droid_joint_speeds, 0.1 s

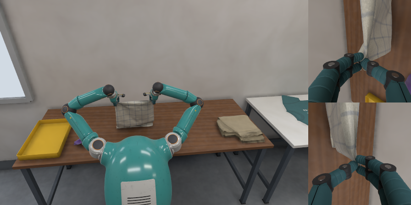R joints 146 75 -56 119 94 -101 71, 483 -138 1107, 65 10 -75, 75 8 66, 0, tips 0 -12 144, 12 0 146, -12 0 146. L joints 146 74 -56 119 -87 101 -108, 481 129 1109, 66 -11 -75, -74 9 -67, 0, tips 0 10 145, 12 -1 146, -12 -3 147. Torso joints 296. Base. Camera -827 -10 1877, 85 -9 -52, -11 -99 0

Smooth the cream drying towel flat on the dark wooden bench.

[0.12, 0.06, 0.19, -0.10, -0.12, 0.06, -0.30, 1.00, 0.000, 0.000, 0.000, 0.000, 0.000, 0.000, 0.000, 0.000, 0.000, 0.14, 0.04, 0.18, -0.09, -0.13, -0.03, -0.28, 1.00, 0.000, 0.000, 0.000, 0.000, 0.000, 0.000, 0.000, 0.000, 0.000, -0.001, 0.000, 0.000, 0.00]
